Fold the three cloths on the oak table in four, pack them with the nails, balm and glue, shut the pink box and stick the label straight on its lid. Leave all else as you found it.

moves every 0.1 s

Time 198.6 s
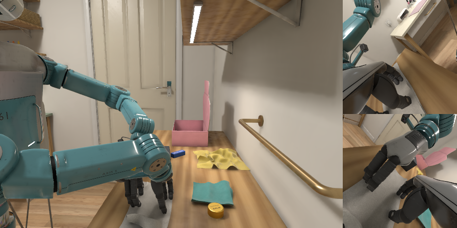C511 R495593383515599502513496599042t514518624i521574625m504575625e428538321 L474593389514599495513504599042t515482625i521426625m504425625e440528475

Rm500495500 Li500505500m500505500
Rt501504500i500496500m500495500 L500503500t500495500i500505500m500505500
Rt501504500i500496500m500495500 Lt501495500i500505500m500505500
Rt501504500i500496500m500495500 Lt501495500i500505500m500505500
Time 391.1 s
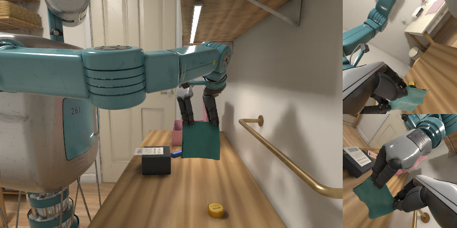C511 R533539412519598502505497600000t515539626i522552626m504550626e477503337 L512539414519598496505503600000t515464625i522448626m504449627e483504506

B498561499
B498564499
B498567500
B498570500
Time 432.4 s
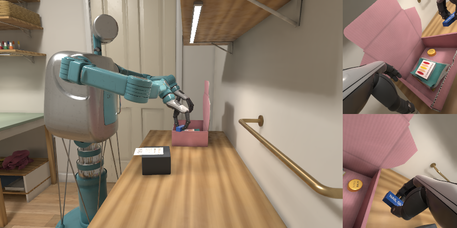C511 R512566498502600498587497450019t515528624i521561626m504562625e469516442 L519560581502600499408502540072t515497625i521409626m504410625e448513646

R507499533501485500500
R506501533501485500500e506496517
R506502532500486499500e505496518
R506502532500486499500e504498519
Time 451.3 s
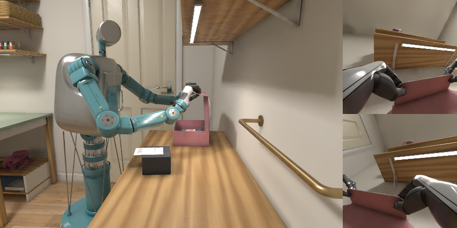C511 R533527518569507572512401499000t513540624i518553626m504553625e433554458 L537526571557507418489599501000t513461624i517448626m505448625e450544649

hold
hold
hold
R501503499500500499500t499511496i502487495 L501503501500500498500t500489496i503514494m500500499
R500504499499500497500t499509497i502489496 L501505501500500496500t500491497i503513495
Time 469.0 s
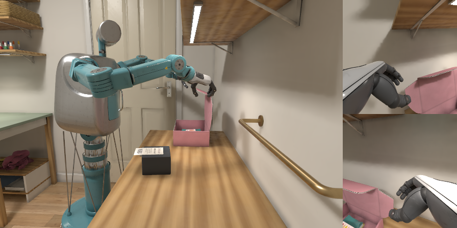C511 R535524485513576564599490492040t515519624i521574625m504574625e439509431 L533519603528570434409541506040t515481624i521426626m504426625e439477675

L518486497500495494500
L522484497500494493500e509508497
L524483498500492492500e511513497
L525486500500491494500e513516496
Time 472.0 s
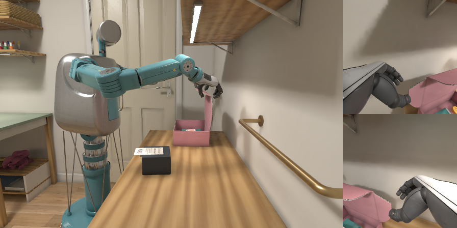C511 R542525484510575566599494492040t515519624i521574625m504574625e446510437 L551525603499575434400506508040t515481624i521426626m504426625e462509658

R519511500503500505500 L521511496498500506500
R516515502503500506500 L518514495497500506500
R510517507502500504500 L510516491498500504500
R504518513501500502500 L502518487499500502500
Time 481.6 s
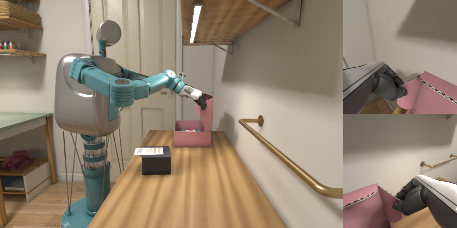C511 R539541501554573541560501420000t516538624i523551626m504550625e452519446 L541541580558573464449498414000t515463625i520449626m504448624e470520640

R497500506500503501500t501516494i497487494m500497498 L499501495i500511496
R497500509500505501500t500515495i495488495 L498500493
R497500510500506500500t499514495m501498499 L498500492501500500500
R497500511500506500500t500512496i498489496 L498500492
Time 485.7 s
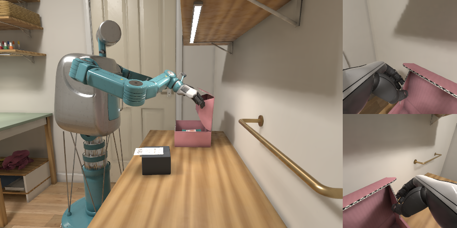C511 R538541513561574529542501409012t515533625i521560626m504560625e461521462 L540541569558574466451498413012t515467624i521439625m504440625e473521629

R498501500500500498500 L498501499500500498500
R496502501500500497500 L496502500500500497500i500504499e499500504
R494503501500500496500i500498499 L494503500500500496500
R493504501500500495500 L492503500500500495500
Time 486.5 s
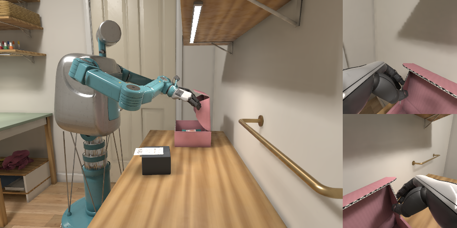C511 R533543513570566529542495409012t515533625i521560625m504560625e458525459 L535543570567565465452504413012t515467624i521440625m504440625e471525632

R496503501500500497500 L495504500500501497500t500499500
R497502500500500498500 L497503500500500498500
hold
R500501500 L500501499
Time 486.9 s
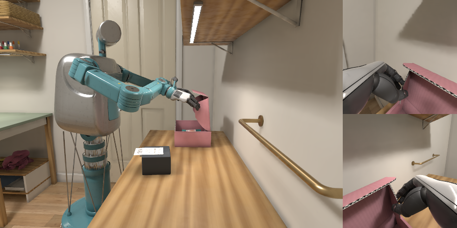C511 R532544513571564529542494409012t515533625i521560625m504560625e457526458 L534544570569563465452505413012t515467624i521440625m504440625e470526633

Lt500499500
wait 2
R498501501500500499500i500498499 L498502500500500499500
R496502501500500497500 L496503500500500497500t500498500
R494505500500500495500 L494505500500500495500
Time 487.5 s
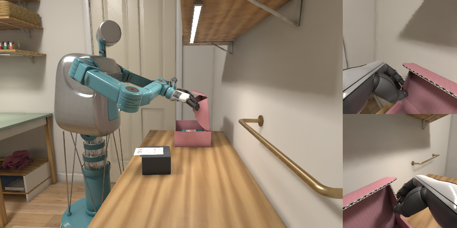C511 R531544514573562529542493409013t515533625i521560625m504560625e457527458 L533544570570562465452506413012t515467625i521440625m504440625e470527633

R492506500500500494500e496504497 L492507500500500494500i499503499
R491508501499500493500i500498500 L491508500500500493500
R491508501499500493500 L491508500500501493500
R491508501500500493500 L491509500500501493500t499500499e492513502
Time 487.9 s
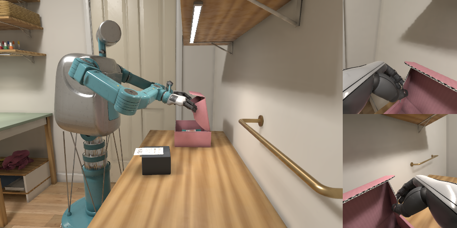C511 R528547514578556528541489409013t515533625i521560625m504560625e455530456 L530546570575556465453510412010t516466625i520440625m504440625e468530634

R491508500500500492500 L491508500499500492500e491516501
R491508500500500492500e490515500 L491509500499500492500t500501500e491516501
R491509501500500493500e489518501 L491509501500500493500i501501500e491515501
R492509501500500493500i501500500e489516501 L492509501500500493500i501499500e490515501
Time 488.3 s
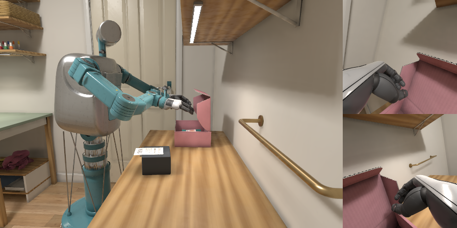C511 R524550514584547528539484409012t515533625i521559625m504560625e451536456 L526550570581546464453515413010t515466624i521442625m504440625e464536635

R492509501499500493500i500501500e490515501 L492510501500500492500i501498501e490515500
R492509500499500492500i500502500e489514501 L492510500499500492500i500498501e490514500
R492510500500500492500e489514501 L493510500499500493500e490514500
R493509500500500493500e489513501 L494508500500500494500e490513499
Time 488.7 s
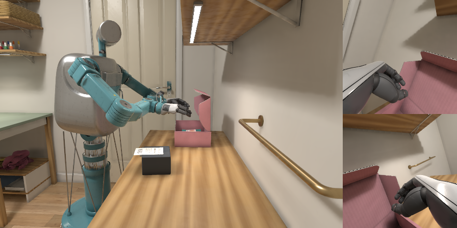C511 R521553514588537528538479410012t515533625i521560625m504560625e446542456 L523554570586537464455519413011t515466624i521440626m504440625e460542635

R495507500500500495500e490512502 L495507501500500495500e491511499
R497505500500500496500e492510502 L496505501500500496500e492509499
R498504500500500497500e493508502 L497505500500500497500e492509499
Re495506502 L499503500500500498500
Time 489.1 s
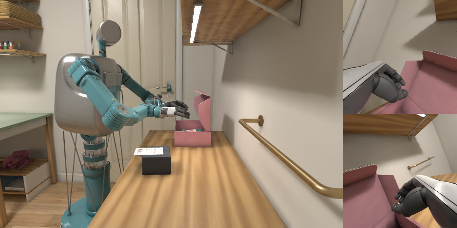C511 R519555514590532528536477410013t515533625i521560625m504560625e443546457 L521556570588532464457522413011t515466624i521440626m504440625e456547635

R499501500
hold
hold
R500497496500501502500t500497500i500503500m500504500 L500496504500499502500t500503500i500497500m500497501
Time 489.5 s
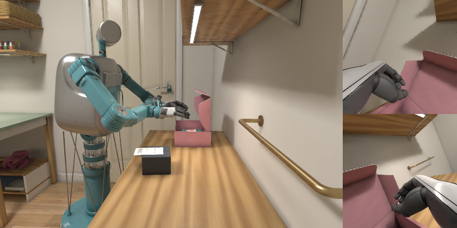C511 R519556514591531528536477410013t515533625i521560625m504560625e442547457 L521556570588531464457522413011t515466624i521440626m504440625e456547635

R500492492500501505500t500491500i500509500m500509500e497499495 L501492508500499505500t500509500i500491500m500491501e497500507
R501486487501501509500t500489500i500511500m500511500e496498492 L503486513500500509500t500512500i500488500m500488500e495500510
R501483484501501512500 L504483517500500512500e495499511
R502481483501501513500 L505479518501499513500e498497509
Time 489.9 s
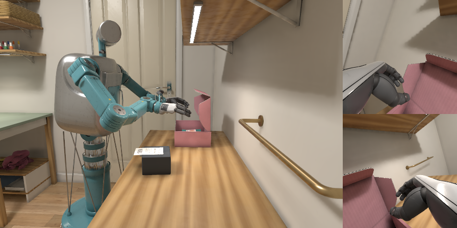C511 R519552510588540527537481409031t515524625i521570625m504570625e441545454 L522552574585539465455518412031t515476625i521430626m504430625e454547639

R504480484501501514500 L506479517501499514500
R505478485501502514500 L508478515501500514500
R506478486501501513500 L509477513500500513500
R509478488500501511500 L510478512500499511500
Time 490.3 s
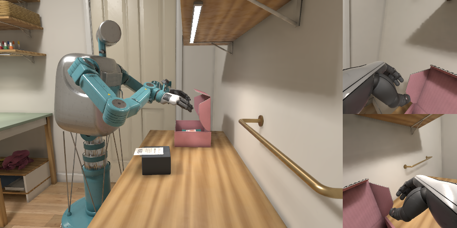C511 R520544504579556526538490408035t515522625i521572625m504572625e445538451 L524544581576556466453510412036t515479624i521428626m504427625e457542641

R511478489500501509500 L512478510501499509500
R514479491501501508500 L515479508501500508500
R516481492501501508500 L517481506500500507500
R519489495500501507500e513486505 L519490503500499506500e512486494
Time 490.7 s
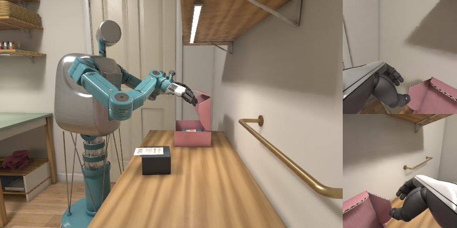C511 R526535499570567526538497408036t515522625i521572625m504572625e450532452 L530534585567566466453503412036t515479624i521428626m504427625e462536640

R520499499500500505500 L520499499500499505500
R519510503 L518510494500500503500
R516516506 L516516492
R514517506 L513517492
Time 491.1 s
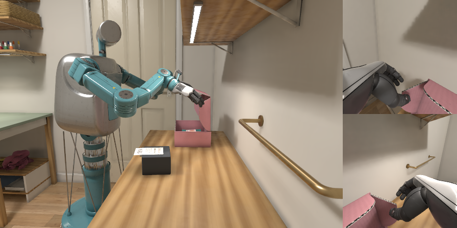C511 R534537500566570526538499407036t515522625i521572625m504572625e453531455 L538538584563570467453501412036t515479624i521428626m504427625e465535636

R513515506 L512514494
R510511504500500500500 L510511495500500500500
R507507503 L507508496
R503504501
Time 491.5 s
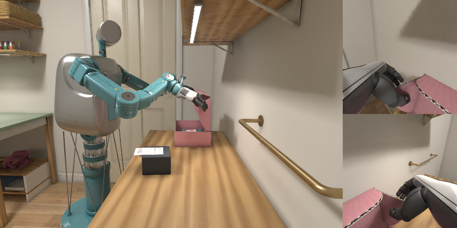C511 R538542501566570526538499408036t515522625i521572625m504572625e454533458 L542542581563570467453501412036t515479624i521428626m504427625e465536633

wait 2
L500500500
hold
Rt500506500i500496500m500495500 Lt500494500i500507500m500505500
Ri500490500m500489500 Li500512500m500511500
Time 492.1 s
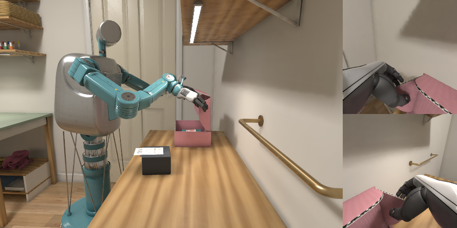C511 R538543502566570526538499407033t515523625i521571625m504571625e454533458 L542543581564570467453501412033t515477624i521429626m504429625e465536633

Rt500506500i500490500 Lt500494500i500507500m500511500
Rt500505500i500496500m500495500 Lt500495500i500505500m500505500
Rt500505500i500497500m500498500 Lt500496500m500502500
Rt500500499i500501500 Lt500496500
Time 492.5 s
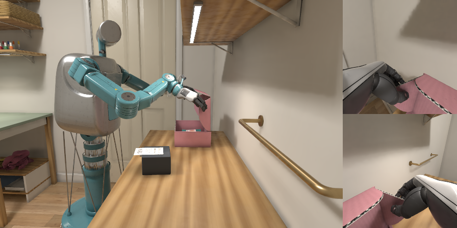C511 R538543501566570526538499407017t515530625i521563625m504562625e454533458 L542543581564570467453501412017t515470625i521438626m504438625e465536633

Rt500504498i500497499m500498499 Lt500497499i500503499m500502500
Rt500502500i500499500m500499500 Lt500493498i500505498m500503499
Rt500503500i500498500m500499500 Lt500499500i500500499m501500500
R500500501t500507499i499496499m500498499 Li500498500m500499500
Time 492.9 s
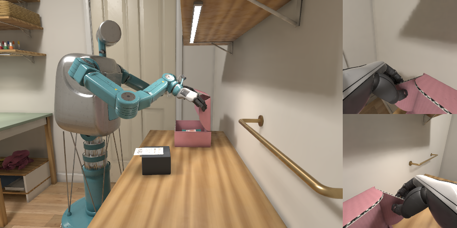C511 R538543501566570526538499407013t516533624i521561625m504560625e454533458 L542543581564570467453501412009t515465623i521442624m504440625e465536633

Rt501512497i499493498m500496499 L499500499
R499500502t500498501i500501501m500501501 L498500498i500499501
R498500503t499494502 L498500496
R498500505t499493502 L498500496
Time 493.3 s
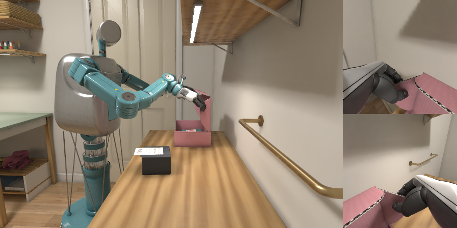C511 R538543502566570526538498407009t515535624i521559625m504560626e454533459 L542543580564570467453501412013t515467624i521439626m504439625e465536633

R498500506 L497500495
R497500507t500499500 L496500494
R497500507m500500499 L497501494
R498500507 L497501493
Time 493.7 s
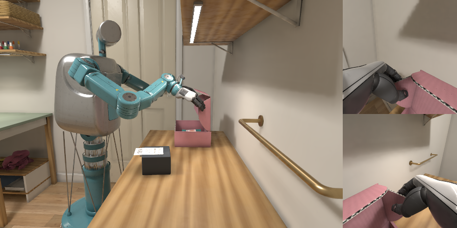C511 R537543505567570526538498407013t515533625i521560626m504561626e455534460 L540543578564570467453501412013t515467624i521439626m504439625e465537631

R498500507e503498504 L497500493e503498496
R498500508e504497504 L498500492
R499500508 L499500493
R500500508 L499500493
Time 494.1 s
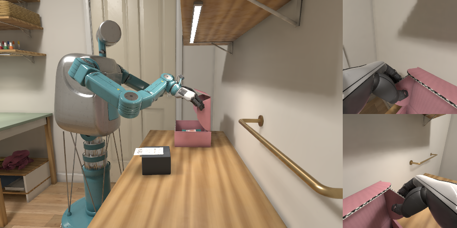C511 R536543508567570526538498407014t515533624i521562626m504561625e456533462 L539543575564570467453501412014t515467624i521438626m504439625e466536629

R500500507i500499499 L499500494
R500500505 L499500494i500502499
R500501504 L500500495
Ri500498499
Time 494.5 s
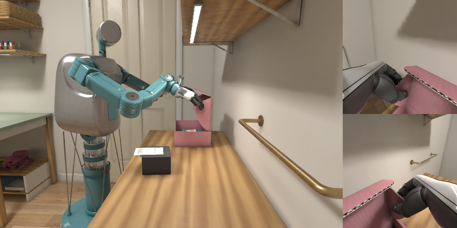C511 R536543510566570526538498407014t515533624i521562625m504561625e457533464 L539543573564570467453501412014t515467624i521438626m504439625e466536627

R500500502 Li500503499
L500500499
Ri500497500
hold
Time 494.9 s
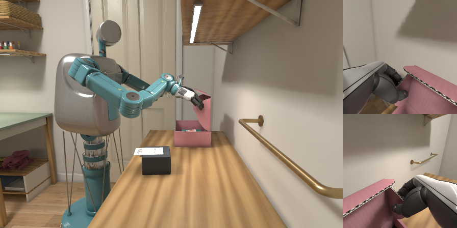C511 R536543510566570526538499407014t515533624i521562625m504561625e457533464 L539543573564570467453501412014t515467624i521439625m504439625e467536627

hold
hold
Rt500501500 Lt500499500i500501500m500501500
Rt500505500i500499500m500496500 Lt500495500i499500500m500505500
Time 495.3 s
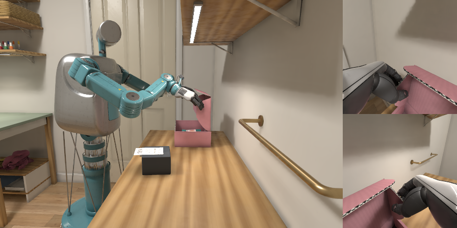C511 R536543510566570526538499407013t515533624i521561626m504561625e457533464 L539543573564570467453501412013t515467624i521438625m504439625e467536627

Li499500500
Rt500502500m500498500 Lt500499500i500502500m501500500
Rt500502499i500496499m500501500 Lt500496498i500505499m500499499
Rt501506497i500493498m500500499 Lt501492497i500508498m500501499
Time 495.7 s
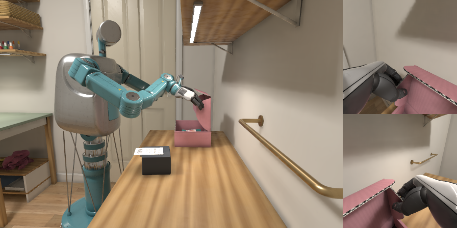C511 R536543510566570526538499407007t515538624i521561626m504558625e457533464 L539543573564570467453501412006t515462623i521439626m504442625e467536627

Rt501511496i499490497m500498499 Lt501491496i500509497m500502498
Rt501508497i499492497m500498499 Lt501492497i500509497m500503499
Rt500504499i500494498m500499500
Rt500504499i500493498 Lt500494498
R500500500500500500500t500506498i500492497
Ri499491497m500499499
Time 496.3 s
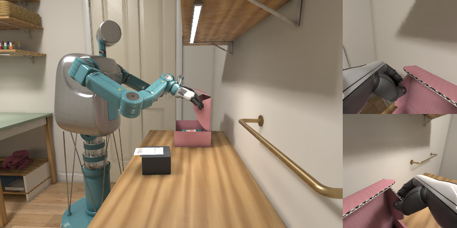C511 R536543510567570526538499407002t516541623i521559625m504557624e457533464 L539543573564570467453501412001t516459622i521440625m504445624e467536627

Lm500501500
R500500501t500507497m500498499
Ri500491497m500499500
R499501502500501499500t501507498 L498500499500500499500i499509497
R497502502500501498500 L497501498500499498500
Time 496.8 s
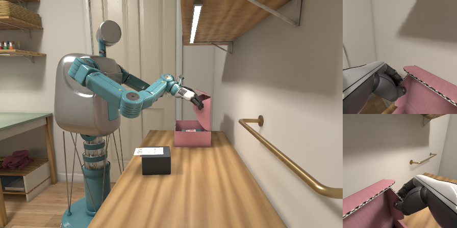C511 R536543511568569525536498407000t516542623i521559625m504555623e457534464 L539543573564569467454501411001t516459622i521440625m504445624e466537627

R495503503500501497500 L495502497500498497500
R494503503500502496500 L494503496500498495500
R493504505500503494500t500506498 L493504496500497494500
R493505505500503494500 L492505496499497494500
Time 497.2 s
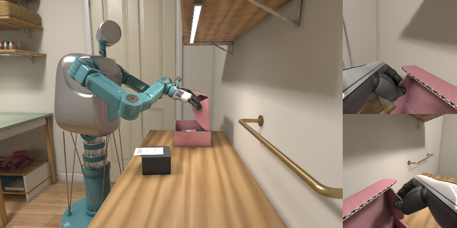C511 R534544511572565523533496406001t516542623i521559625m504555624e456536465 L537544572570565470457504410001t516459622i520440625m504445624e465539626

R492506504500503494500 L491506496499498494500
R492507503500502493500 L491507497499499494500
R492507502499500493500 L491507498500499493500i500509497
R492507501499499493500 L491507499500500493500
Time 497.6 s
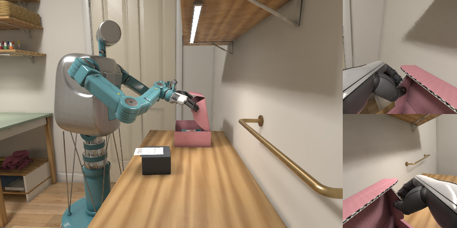C511 R530546512579557520530492405001t516541623i521559625m504555624e453539465 L533546572577557472461507408001t516459622i521440625m504445624e463542626

R492508501500499494500 L492508499500501494500
R492508502500500494500 L492508499499501494500t500494498e495504506
R494507502500500495500 L493507499499501495500
R495506502500499496500 L494506499500501496500
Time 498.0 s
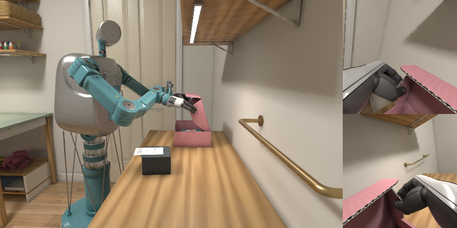C511 R527548512584550520529490405001t516541623i521559625m504555623e450542464 L530548572581550470461510408001t516459622i521440625m504445624e460544629

R496505501499499497500 L496505498500500497500
R498504501499500498500 L497504498500500498500e494508498
R499503501500500499500
hold
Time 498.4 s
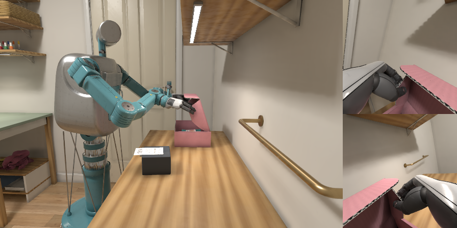C511 R526549512585548520529489405001t516541623i521559625m504555623e449544463 L529549572583548471462511408001t516459622i521440625m504445624e459547629

hold
R499502501500499499500e495506501 L499503499500501499500
R497504501499499497500t498507497e492509501 L497504499500501497500t499494498e492508500
R495506502499499496500e491511501 L494506499500501496500e489512499
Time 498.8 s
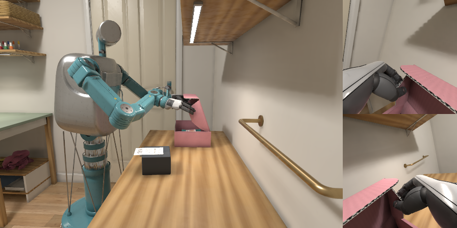C511 R526550512587546520529488405001t516542623i521559625m504555623e447545463 L529549572584545471462512408001t516459622i521440625m504445624e457548629

R494507502500499495500e490511501 L493507499500501495500e489512500
R494507501500500494500e488512501 L493508499500500494500e488511500
R494508501499500494500e488512501 L493508499500500494500e487511500
R494509501499500494500e487512501 L493509499500501494500e487511500
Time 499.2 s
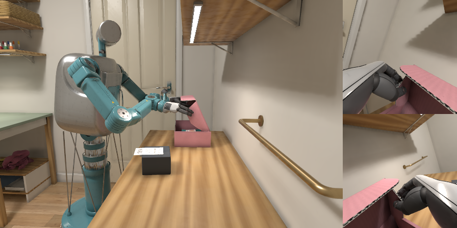C511 R523552512590538520527485405001t516542623i521559625m504555623e443550464 L526552572588538471463515408001t516459622i521440625m504445624e452553629

R494509501500499494500e487511501 L493510499499501494500e487511501
R494509501500499493500e487511501 L493510499499500494500e487511500
R494509501499499493500e488510502 L494510498500500494500e487510499
R495508502499499494500e489509502 L494509498500501494500e488509499
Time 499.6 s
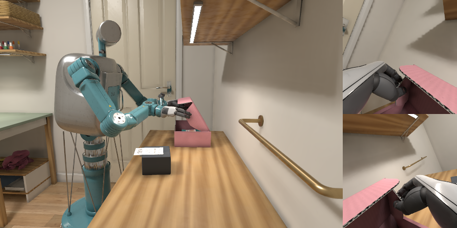C511 R521555513593530520526482405001t516542623i521559625m504555623e437555464 L524555572591530471465518408001t516459622i521440625m504445624e447557629

R496507502500499496500e490508503 L495508498500501495500e489508500
R497506501500500497500 L496506499500501497500e492506500
R498504501499500497500 L497505499500501498500
hold
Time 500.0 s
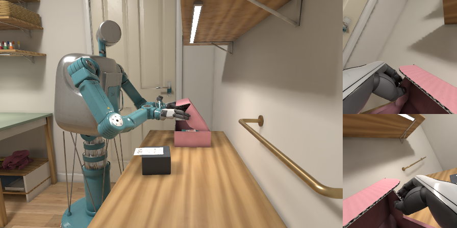C511 R519557513595525519525480405001t516542623i521559625m504555623e435557465 L522556572592525470465519408001t516459623i521440625m504445624e444559629

hold
R500501501
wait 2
R499502501500499499500 L499503498500500499500
R498504501500499498500 L498505498500500497500
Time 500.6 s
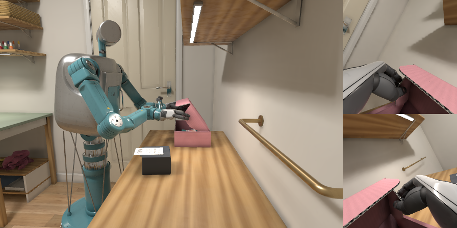C511 R519557513595524520525480405001t516542623i521559625m504555623e434557465 L522557572593524471466519408001t516459623i521440625m504445624e444559629

R497507501500500496500 L496507499500501496500t499494498
R496508501499500495500 L496509499500501495500
R496509502499499494500 L495510499500500495500
R496510501499499494500 L495511498500500494500
